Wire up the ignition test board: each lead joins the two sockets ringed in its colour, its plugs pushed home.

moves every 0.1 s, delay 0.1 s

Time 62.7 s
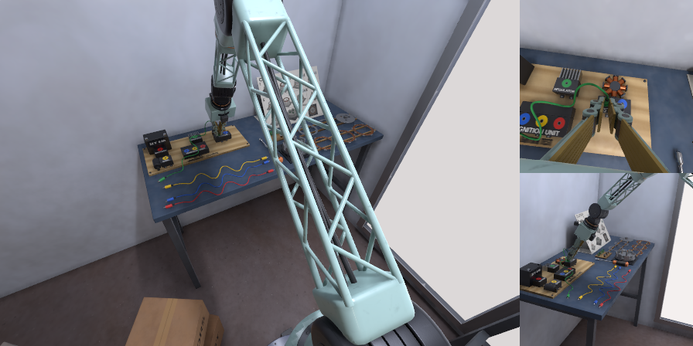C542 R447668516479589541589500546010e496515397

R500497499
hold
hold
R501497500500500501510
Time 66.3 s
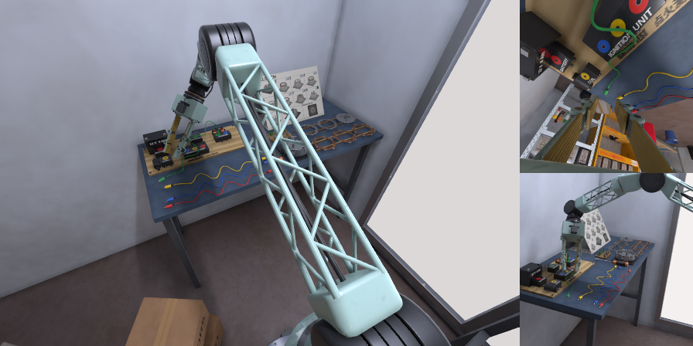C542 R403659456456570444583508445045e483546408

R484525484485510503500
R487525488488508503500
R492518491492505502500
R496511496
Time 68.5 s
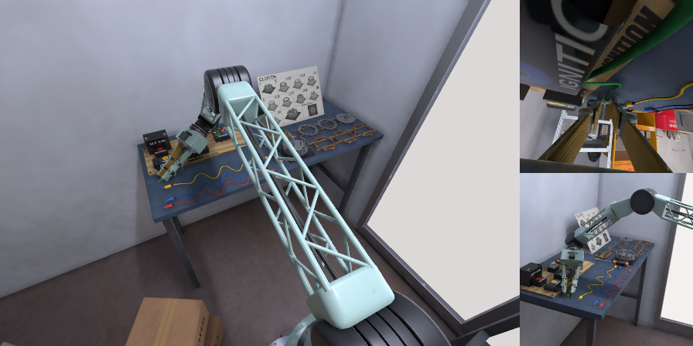C542 R394681445443548433576500435022e480569414

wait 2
R500501500500500500490
R500501500500500500490
R500501500500500500490
hold
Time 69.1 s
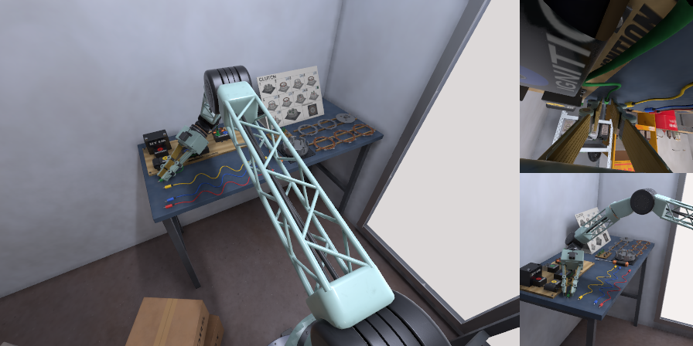C542 R394681445443548433576500435012e480569414

R500501500500500500487
hold
hold
hold
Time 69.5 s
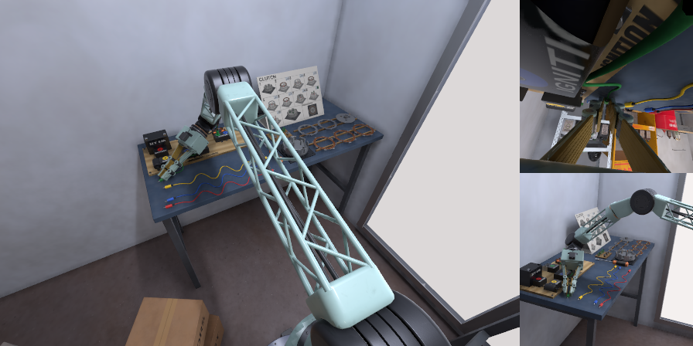C542 R394681445443548433576500435012e480569414

hold
hold
hold
hold
R500495501502500499500
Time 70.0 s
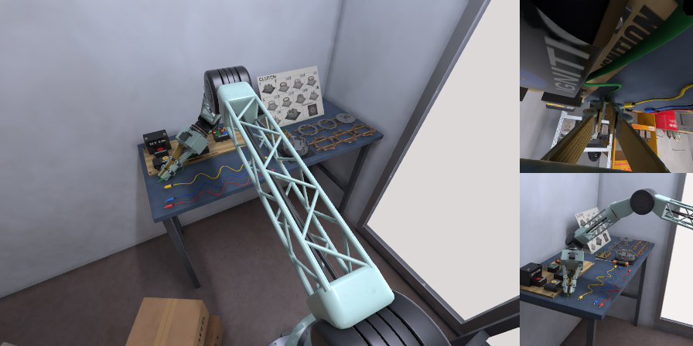C542 R394681445443548433576500435010e480569414

R500489501503499499500
R501480503507496499500
R502474505511493498500
R503470507515491497500
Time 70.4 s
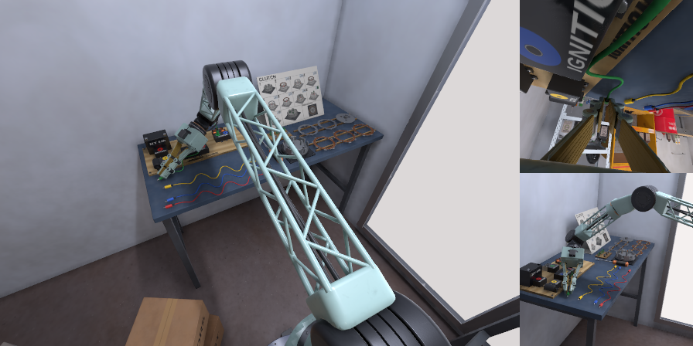C542 R394675445445552435578504437010e480560412

R504470510517491497500
R505472514517490497500
R506473516517490497500
R506474518518490497500
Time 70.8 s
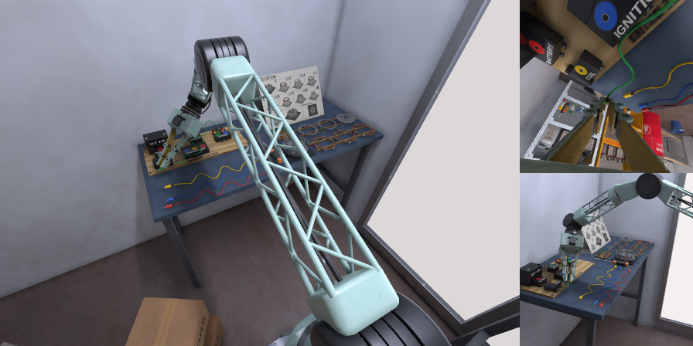C542 R396663450455568443585515450011e478545406

R507476520518490497500
R508477523518490497500
R508480524518490497500
R509481525518490497500
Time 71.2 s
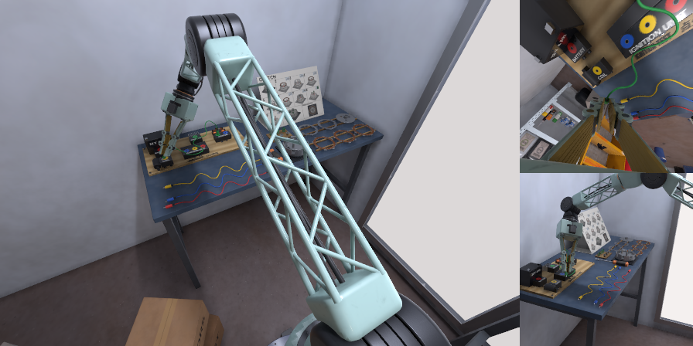C542 R399653459464582455592522468011e478534400

R508483526518491497500
R509486527518491497500
R509488528519491497500
R510489530519491497500
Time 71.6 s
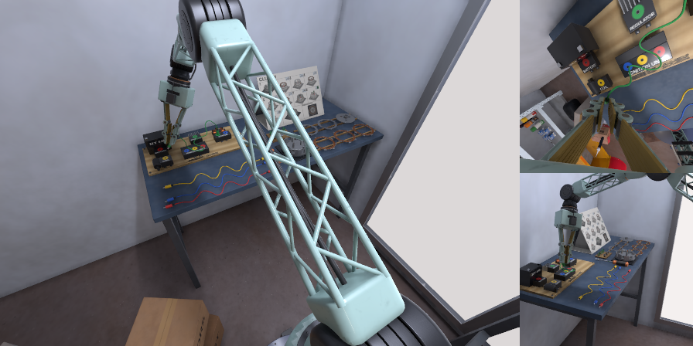C542 R403646470472592472596525487011e478525395

R511491530519491497500
R511493530519490497500
R511496530519491497500
R511497532519491497500
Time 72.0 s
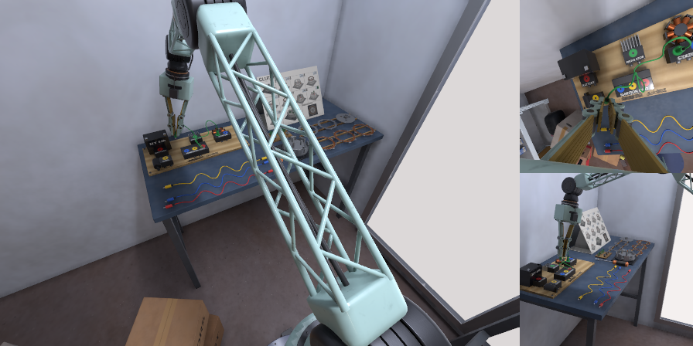C542 R407643482477597493597523507011e479517391

R511500531519491497500
R510503531519491498500
R510506530519491498500
R510511529519491498500
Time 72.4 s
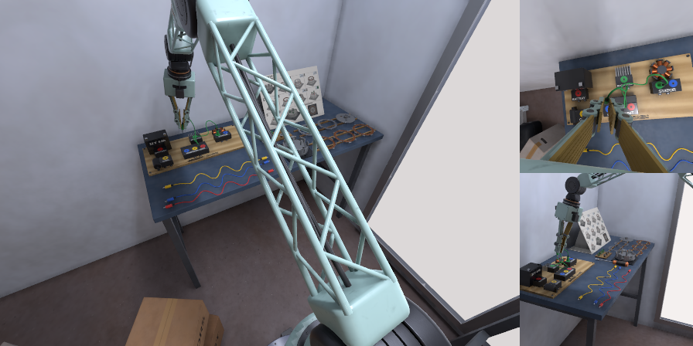C542 R412643496480597514595516525011e480513388

R510515527519491497500
R509519523518491497500
R507523520517492498500
R505526515513494499500
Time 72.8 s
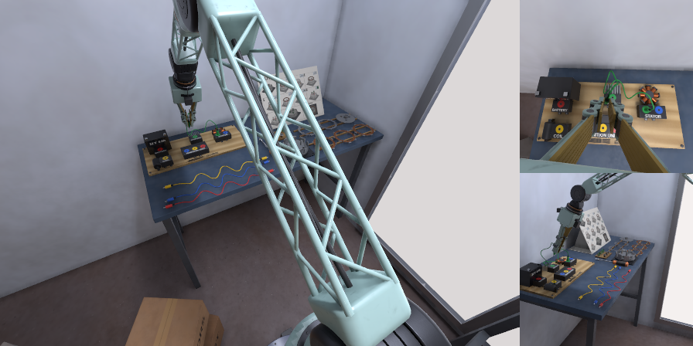C542 R415649506479592535591505541011e481512388

R504526510509497499500
R503520505505499499500
R502513501
R501506500500500500500
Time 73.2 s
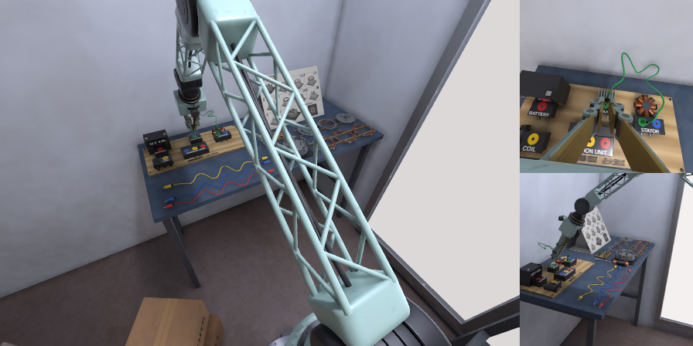C542 R417658510478587544589499546011e480514389

R500504500
hold
hold
hold
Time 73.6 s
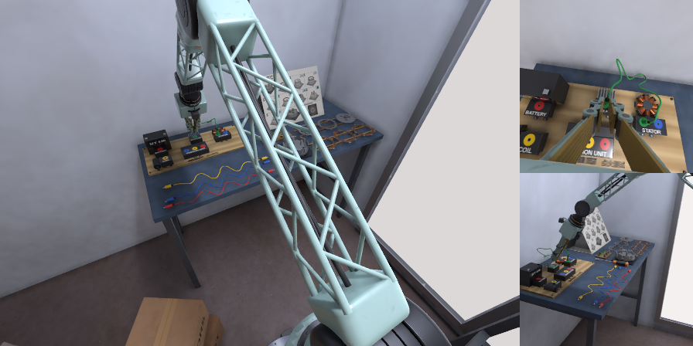C542 R417659510478587544589499546011e480515390

hold
hold
hold
R500503500
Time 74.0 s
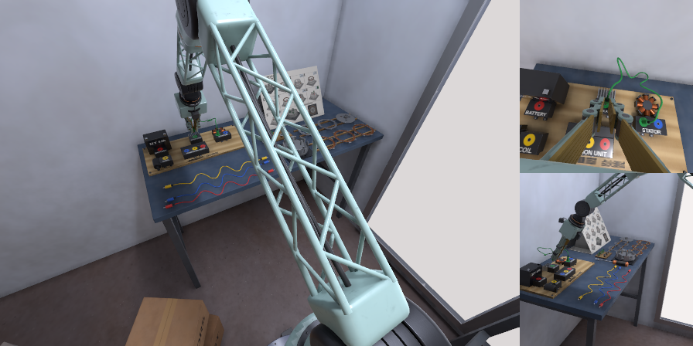C542 R417659510478587544589499546011e480515390

R500506500
R500510500501500500500
R500511500
R500511500
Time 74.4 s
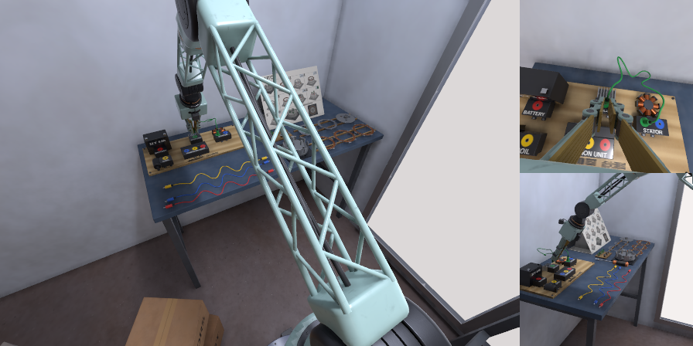C542 R417662510478587544589499546011e479517391

R500510500
R500510499
R500511499500500499500
R500513499499500499500
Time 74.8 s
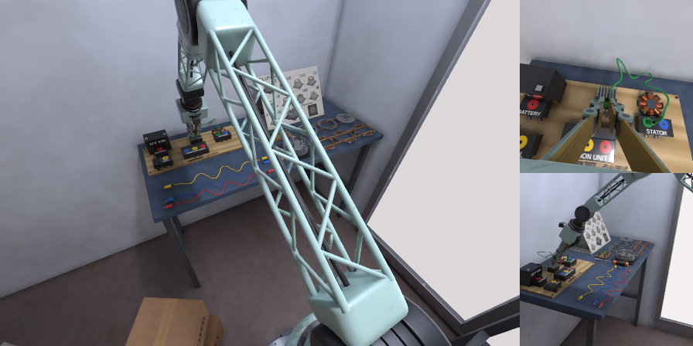C542 R417666510478587545589499546011e478519391

R501518498497500498500
R501520498
R501520498497500498500
R502519497496500498500
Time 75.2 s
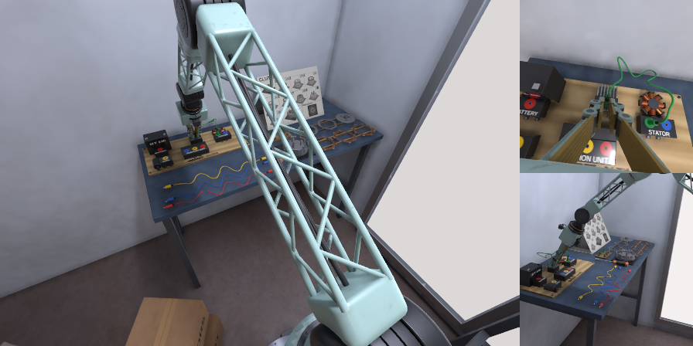C542 R416668511478587545589498546011e478520393

hold
R502514498497500498500
R501509498498501498500
R501503499499501499500
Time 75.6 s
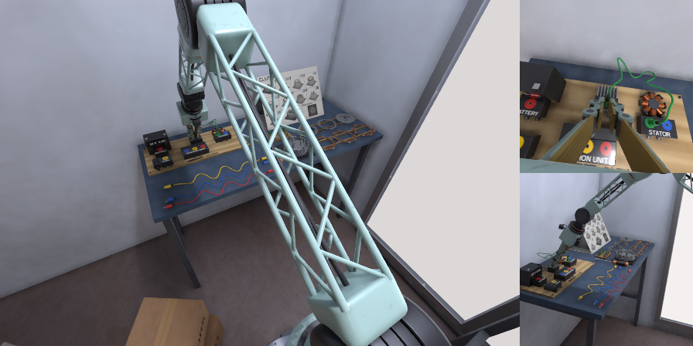C542 R416668511478587545589498546011e478520392

R501498499499500500500
R501497499
hold
hold
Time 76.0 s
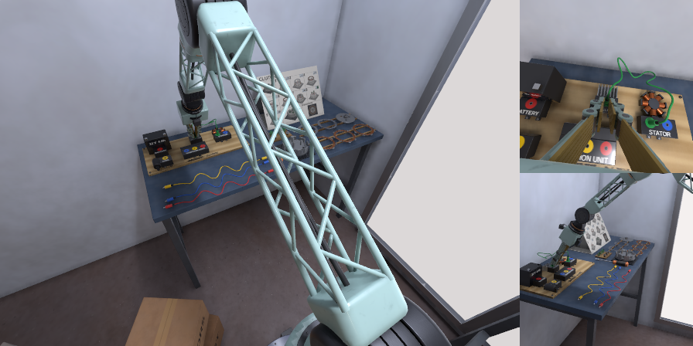C542 R417668510478587544589499546011e478520392

R501497499500499501510
R501497499499499502509
R501497500500500500500
hold
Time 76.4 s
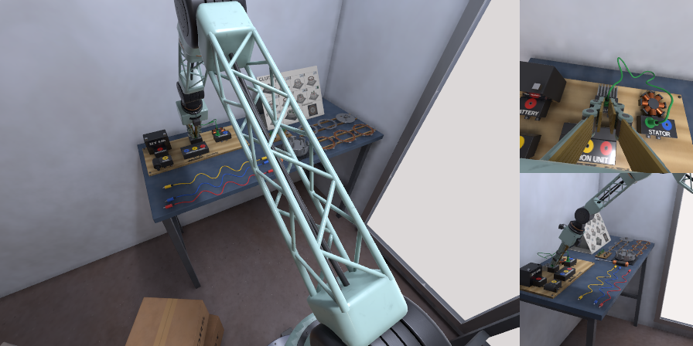C542 R417668510478587544589500546015e479519392

hold
hold
hold
hold
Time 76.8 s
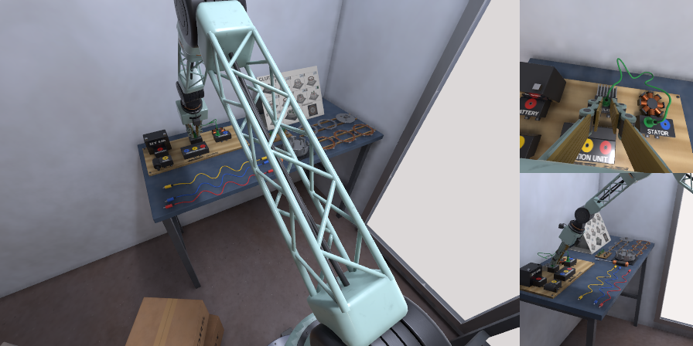C542 R417667510479587544589498546020e478519392

R501495497
R503489495500499499500
R507479491499497496500
R511474488497496493500
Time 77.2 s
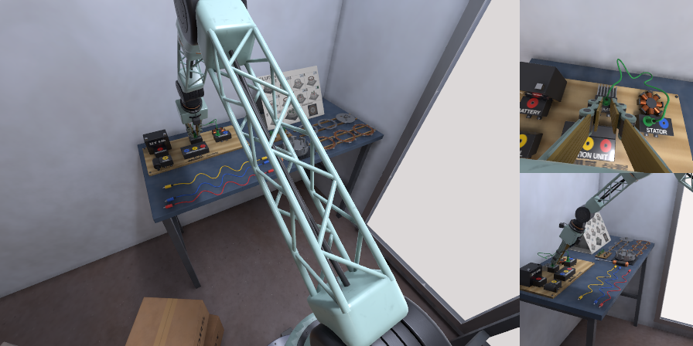C542 R418664509479587544588497547020e479515390

R514472486496493489500
R517475486495491486525
R519480486495490484500
R521482485494490483500
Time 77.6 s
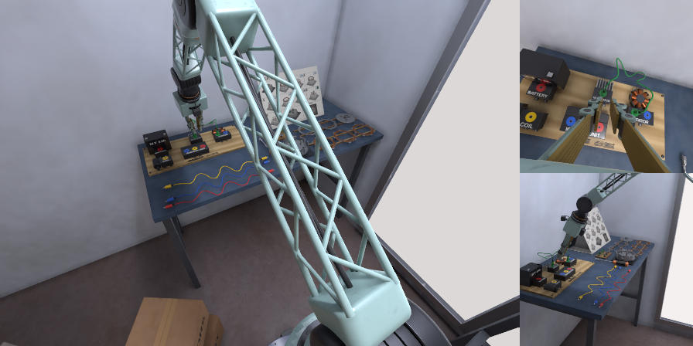C542 R424653503489592539582486556024e480508385

R522485485494490482500
R524487486494490482500
R525490486495490483500
R527493486495490483500
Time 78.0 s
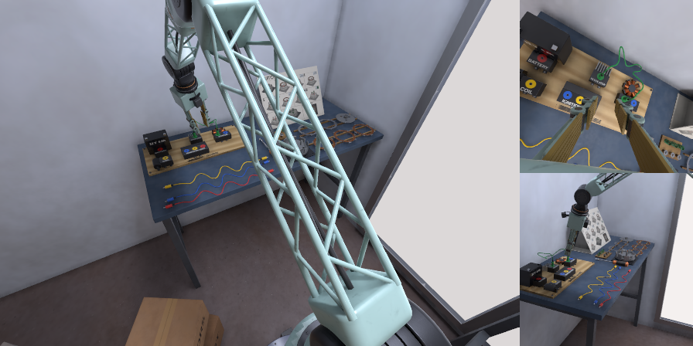C542 R434647497505595531567474569045e479506382

R527495486494490482500
R528496486494490482500
R528498487495490482500
R528499486495490482500
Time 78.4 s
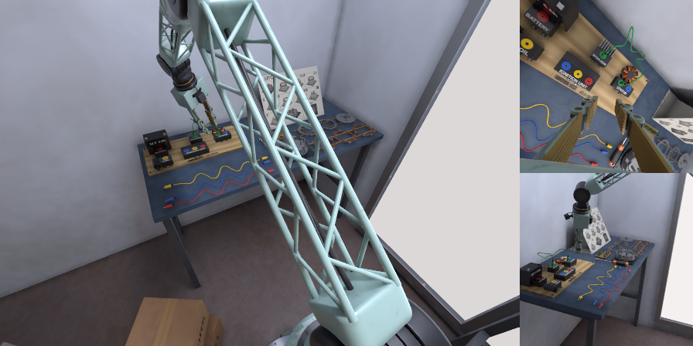C542 R445645491522594527548465580045e478505381

R527502487495490482500
R528503487494490482500
R529504487494490482500
R529505488495490482500
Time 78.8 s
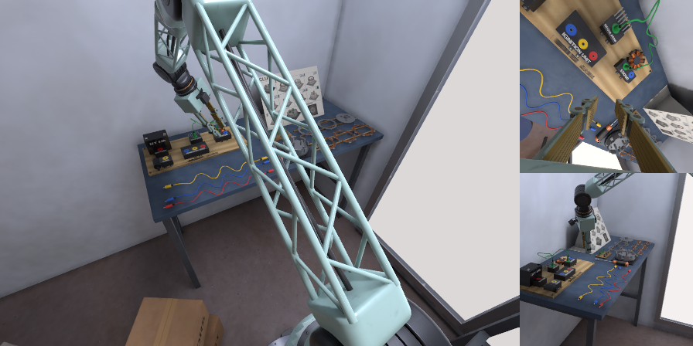C542 R456645486539588526527462589045e475506380

R529507488495490482500
R528508489495490482500
R527509489495490482500
R527509490495490482500
